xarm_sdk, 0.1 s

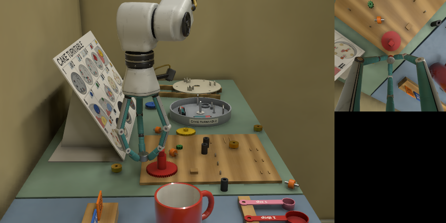R 663 -191 65, 0 0 -100, 23 97 0, 20, tips 0 -15 199, 15 9 199, -14 8 199. Base. Camera 910 557 459, -36 -87 -35, -92 38 -1
arm.set_servo_cartesian([662.7, -190.5, 65.3, 179.9, 0.0, 166.5])
arm.set_gripper_position(95)
arm.move_thumb(0.0, -15.0, 198.7)
arm.move_index(15.0, 8.9, 198.8)
arm.move_middle(-13.9, 8.0, 199.1)
base.move(0.0, 0.0, 0.0)

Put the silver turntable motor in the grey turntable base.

arm.set_servo_cartesian([662.6, -190.7, 65.5, 179.9, 0.0, 166.5])
arm.set_gripper_position(24)
arm.move_thumb(0.0, -5.6, 195.6)
arm.move_index(1.9, 0.0, 193.8)
arm.move_middle(0.0, 0.0, 193.3)
